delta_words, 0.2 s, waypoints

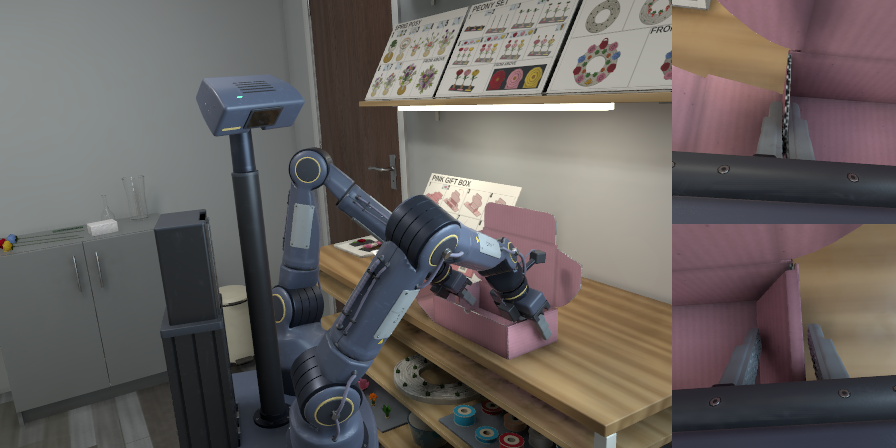R 389 541 1127, 46 85 26, 49 0 -87, 42. L 292 546 1337, 61 72 33, 48 0 -88, 3. Base. Camera 579, -2 24 97, 100 8 0

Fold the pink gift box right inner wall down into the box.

R right 1 down 4 near 4 cw 1 close 40 L right 2 down 6 near 1 tipright 1 open 1 B500500500
